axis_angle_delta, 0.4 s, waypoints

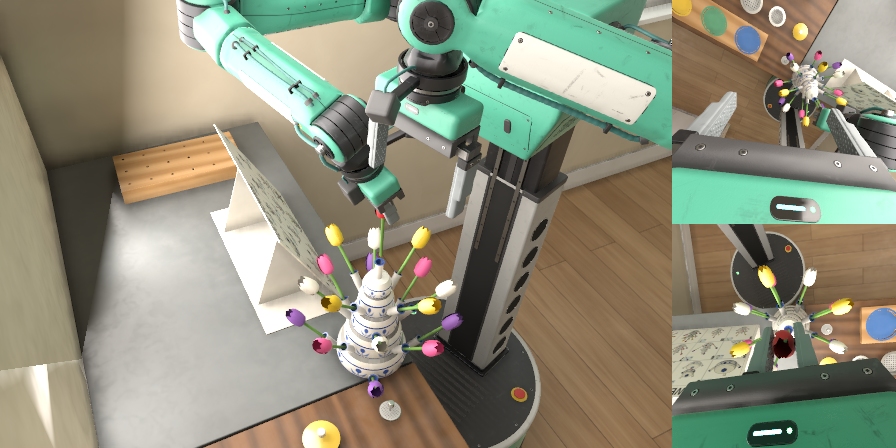R 413 38 1197, -40 10 -91, 23 97 0, 23. L 541 181 1419, 1 -1 -100, 0 -100 1, 110. Base. Camera 988 508 1862, -51 -52 -69, -73 69 2

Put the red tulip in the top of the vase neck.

right position: -0.1 -0.1 -2.6; rotation: -0.44 -0.89 -0.07 0.4; gripper: 2.2
left position: 0.0 0.0 0.0
base: 0.0 0.0 0.0
